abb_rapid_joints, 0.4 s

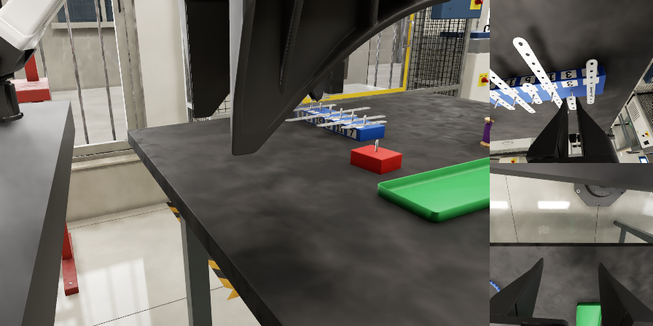R joints 12 -1 110 71 89 12, 279 -239 136, 0 2 -100, 0 100 2, 75. L joints 13 43 71 35 98 12, 587 198 53, 52 3 -85, -4 100 1, 12. Camera 216 -453 186, 32 89 -34, 94 -34 -2
T_ROB_R: MoveAbsJ [12.5,-0.5,109.6,70.6,89.0,12.3], vmax, fine, tool0;
T_ROB_R: g_MoveTo 75.0;
T_ROB_L: MoveAbsJ [12.5,43.3,71.3,34.7,98.1,12.5], vmax, fine, tool0;
T_ROB_L: g_MoveTo 11.6;

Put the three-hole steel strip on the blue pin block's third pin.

T_ROB_L: MoveAbsJ [12.5,44.1,71.3,34.7,98.1,12.4], vmax, fine, tool0;
T_ROB_L: g_MoveTo 7.0;
